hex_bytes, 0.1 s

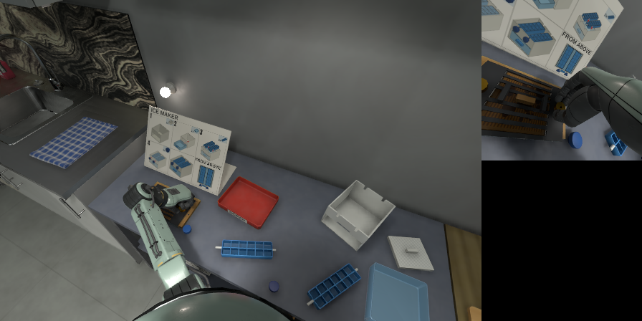R -246 832 510, 0 100 0, 68 0 73, 18, tips 20 37 149, 31 73 149, 8 76 150, -13 48 75. Base. Head -18 47. Camera 881, 0 73 68, 100 0 0

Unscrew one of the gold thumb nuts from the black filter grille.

8017FD7FC80980567BF918018108008008008008008008008008077EA800800800800800
